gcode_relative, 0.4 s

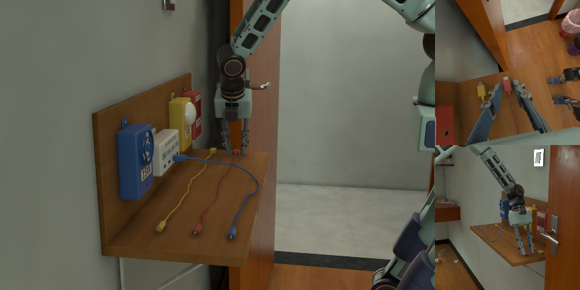R 561 -58 25, 7 -42 -90, -99 -16 0, 32. Camera 204 1205 368, 30 -92 -25, -95 -31 0

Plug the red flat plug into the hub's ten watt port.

G91 G1 X0.0 Y0.0 Z0.0 A0.2 B0.0 C0.0 S0.0
